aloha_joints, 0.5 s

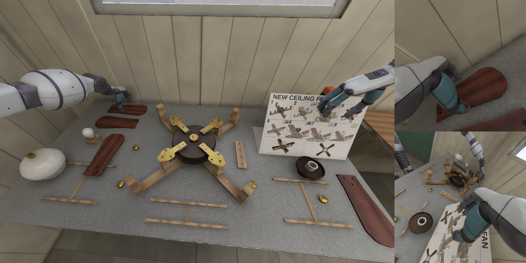R joints 119 67 -88 83 126 -83 -77, 705 -443 272, 1 0 -100, -1 100 0, 60, tips 21 18 153, 33 98 155, 9 99 155. L joints 108 59 -103 62 86 -32 14, 883 604 42, 1 1 -100, -100 -8 -1, 77, tips 22 -9 153, 30 -106 154, 6 -107 154. Torso joints 429. Base. Camera 216 13 620, 66 11 -75, 16 -99 0
[1.894, 1.022, -1.797, 1.086, 1.500, -0.559, 0.250, 0.64, 0.022, -0.009, 0.153, 0.030, -0.106, 0.154, 0.006, -0.107, 0.154, 2.071, 1.176, -1.537, 1.443, 2.193, -1.449, -1.340, 0.51, 0.021, 0.018, 0.153, 0.033, 0.098, 0.155, 0.009, 0.099, 0.155, 0.429, 0.000, 0.000, 0.000]

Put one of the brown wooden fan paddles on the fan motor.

[1.853, 1.003, -1.785, 1.051, 1.512, -0.532, 0.233, 0.65, 0.022, -0.009, 0.153, 0.030, -0.106, 0.154, 0.005, -0.106, 0.154, 2.071, 1.174, -1.537, 1.441, 2.193, -1.449, -1.339, 0.51, 0.022, 0.017, 0.153, 0.033, 0.098, 0.155, 0.009, 0.099, 0.155, 0.429, 0.000, 0.000, 0.000]
